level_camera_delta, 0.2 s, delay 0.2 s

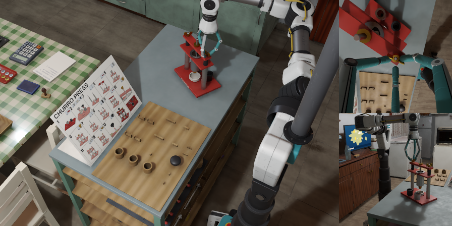R 166 1197 1297, 0 100 0, 59 0 -81, 21, tips 0 -17 198, 16 9 198, -12 7 197. Base. Camera 1461, 0 78 62, 100 0 0

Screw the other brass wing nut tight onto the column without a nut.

R494499508500623500496t500501500i496498499m501500500 B500500500
